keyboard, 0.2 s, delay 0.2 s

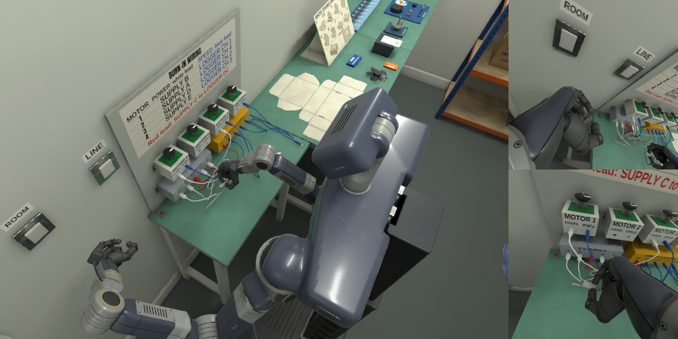R -85 1033 674, -27 91 -32, -64 8 76, 1, tips 18 35 106, 18 58 108, 6 45 63, -10 43 56, -22 42 51. L -325 845 366, 37 48 79, 93 -26 -28, 11, tips 17 -28 106, 17 -66 108, 7 -43 74, -10 -40 66, -21 -39 60. Base. Camera 1216, 2 81 59, 100 -2 0

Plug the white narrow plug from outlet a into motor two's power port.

R> a9 r6 w22 i1 e14 j1 x1
